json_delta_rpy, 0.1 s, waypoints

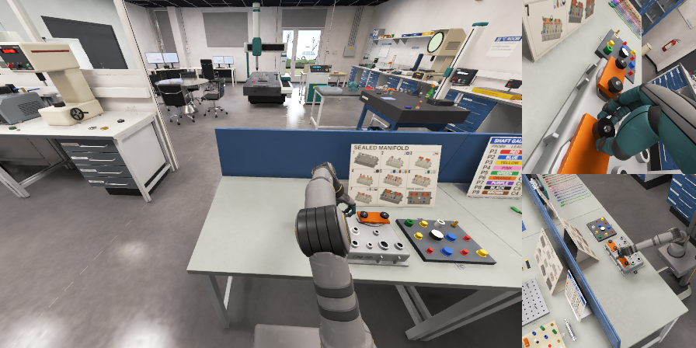R 519 -135 100, 0 0 -100, -20 -98 0, 19, tips 6 24 103, 22 54 105, 4 57 105. Base. Camera 29 163 639, 81 4 -59, 5 -100 0

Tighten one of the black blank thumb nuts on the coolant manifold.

{"arm": {"position": {"x": -2.4, "y": 0.2, "z": 0.1}, "rotation": {"roll": 0.0, "pitch": 0.0, "yaw": -9.5}, "grip": 0.05, "thumb": {"thumb_x": 14.0, "thumb_y": 16.0, "thumb_z": -4.9}, "index": {"index_x": -3.0, "index_y": -9.0, "index_z": -3.0}, "middle": {"middle_x": 0.4, "middle_y": -9.3, "middle_z": -3.4}}}
